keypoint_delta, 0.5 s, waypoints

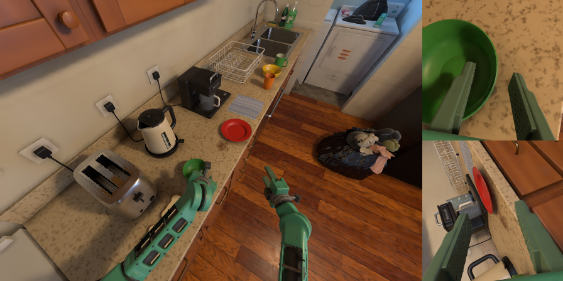R 243 646 305, -9 36 93, 4 93 -35, 52. L -26 688 314, 7 75 65, 85 29 -44, 41. Base. Camera 1639, 0 80 60, 100 0 0

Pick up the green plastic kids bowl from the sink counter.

R500500500500501500499501499 L501514511500500500500500500
